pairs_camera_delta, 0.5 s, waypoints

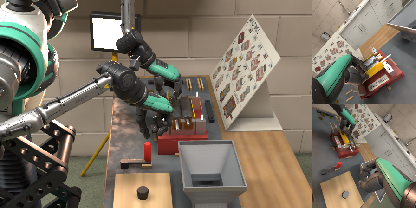R -9 71 1218, -1 87 49, 80 -29 52, 18, tips 15 31 124, 23 63 125, 6 64 125, -10 40 66, -21 39 60. L 39 -13 1478, 6 85 53, -100 4 5, 0, tips 15 -40 125, 23 -54 125, 7 -53 126, -10 -43 56, -22 -41 51. Base. Camera 858, 0 -87 -49

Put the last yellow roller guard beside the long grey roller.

R: position x=+0 y=+0 z=+0 grip=+1 thumb thumb_x=+0 thumb_y=+1 thumb_z=+0 ring ring_x=+0 ring_y=+0 ring_z=+0 little little_x=-1 little_y=+0 little_z=+0 | L: position x=+1 y=+8 z=+4 thumb thumb_x=+1 thumb_y=-15 thumb_z=-6 index index_x=-2 index_y=+7 index_z=-3 middle middle_x=-1 middle_y=+8 middle_z=-4 ring ring_x=+0 ring_y=+0 ring_z=+0 little little_x=+1 little_y=+0 little_z=+1
